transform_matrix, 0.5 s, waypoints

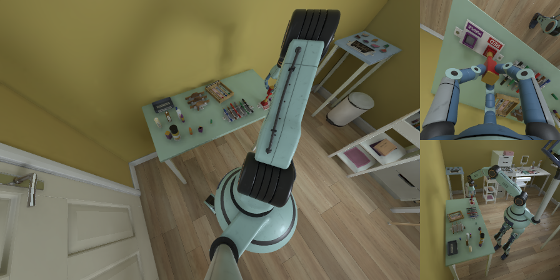R 239 -572 142, -2 -1 -100, 28 96 -2, 21, tips 0 -17 145, 16 9 146, -17 10 146. Base. Camera 17 165 744, 34 -33 -88, -70 -72 0
matrix: -0.959 0.284 -0.017 0.239 0.284 0.959 -0.012 -0.572 0.013 -0.016 -1.000 0.142; gripper: 0.021; thumb: 0.000 -0.017 0.145; index: 0.016 0.009 0.146; middle: -0.017 0.010 0.146
base: 0.000 0.000 0.000

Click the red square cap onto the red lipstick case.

matrix: -0.961 0.276 -0.015 0.239 0.276 0.961 0.004 -0.573 0.015 0.000 -1.000 0.105; gripper: 0.006; thumb: 0.000 -0.004 0.140; index: -0.006 0.001 0.133; middle: 0.005 0.002 0.134
